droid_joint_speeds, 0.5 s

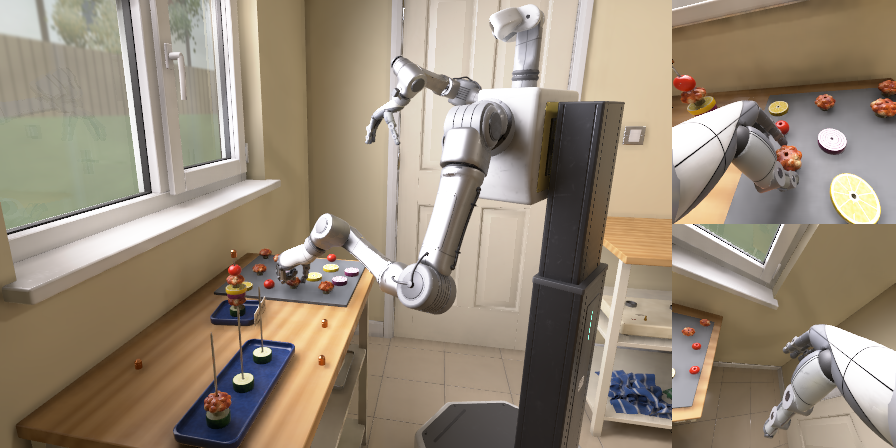R joints 91 50 -58 111 -111 96 -103, 559 -59 429, 0 0 -100, 100 0 0, 104, tips 9 -10 133, 25 112 135, 7 113 135, -11 113 131. L joints -5 27 -11 113 -4 -69 82, 546 395 39, 33 -26 -91, -61 -80 0, 28, tips 13 -17 134, 16 -76 136, 7 -47 80, -11 -44 71. Torso joints 787. Base. Camera -397 1192 536, 67 -70 -26, -73 -69 -1

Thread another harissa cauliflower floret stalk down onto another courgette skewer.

[0.00, 0.00, 0.00, 0.00, 0.00, 0.00, 0.00, 0.00, 0.000, 0.000, 0.000, 0.000, 0.000, 0.000, 0.000, 0.000, 0.000, 0.000, 0.000, 0.000, 0.00, 0.06, 0.06, 0.19, 0.08, -0.20, -0.02, 0.90, 0.001, -0.022, -0.003, 0.002, 0.020, -0.007, 0.000, 0.000, -0.013, 0.000, 0.000, -0.010, 0.000, 0.000, 0.000, 0.000]
